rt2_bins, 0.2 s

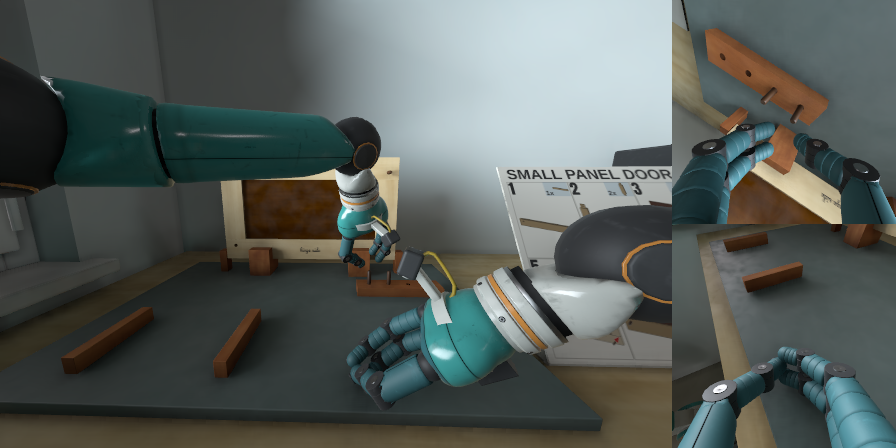R 416 -16 35, 30 70 -65, 92 -38 2, 0, tips 0 -6 144, 12 2 146, -12 2 143. L 636 -39 91, 55 -16 -82, -34 86 -39, 19, tips 0 18 146, 12 -17 147, -12 -18 147. Base. Head 3 10. Camera 200 4 237, 98 5 -18, 5 -100 0

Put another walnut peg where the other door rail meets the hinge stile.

0 128 128 128 128 128 128 255 128 128 128 128 128 128 128 128 128 128 129 122 128 126 130 221 128 126 128 128 130 128 128 130 128 128 128 128 128 128
